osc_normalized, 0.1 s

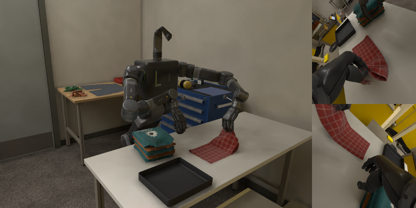R 322 -66 907, -14 0 -99, 99 -1 -14, 43, tips 15 18 124, 21 76 125, 4 76 125, -13 76 122, -28 78 109. L 508 176 919, 0 15 -99, 0 99 15, 0, tips 17 -44 122, 21 -58 125, 4 -56 124, -13 -52 122, -28 -54 109. Base. Camera 1322 -999 1482, -77 57 -29, 60 80 2

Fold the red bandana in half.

[0.000, 0.000, 0.000, 0.000, 0.000, 0.000, 0.10, 0.000, 0.000, 0.000, 0.000, 0.000, 0.000, 0.000, 0.000, 0.000, 0.000, 0.000, 0.000, 0.000, 0.000, 0.000, -0.001, -0.054, 0.013, 0.035, -0.001, -0.003, 1.00, 0.000, 0.000, 0.000, 0.000, 0.000, 0.000, 0.000, 0.000, 0.000, 0.000, 0.000, 0.000, 0.000, 0.000, 0.000, 0.000, 0.000, 0.000]
